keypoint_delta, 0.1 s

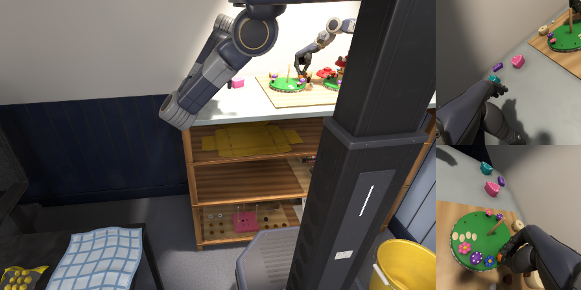R 384 374 1171, 0 100 0, -81 0 59, 0, tips 15 39 125, 24 51 126, 6 49 124, -10 40 66, -21 39 59. L 25 328 948, 0 100 0, 11 0 -99, 96, tips 15 12 123, 21 -106 124, 4 -106 125, -13 -107 122, -28 -104 102. Base. Camera 1303, -2 55 83, 100 3 0

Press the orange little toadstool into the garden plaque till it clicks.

R501510499500501499500501499t500505498i499497499m499500500r500500500l500500499 L500500500
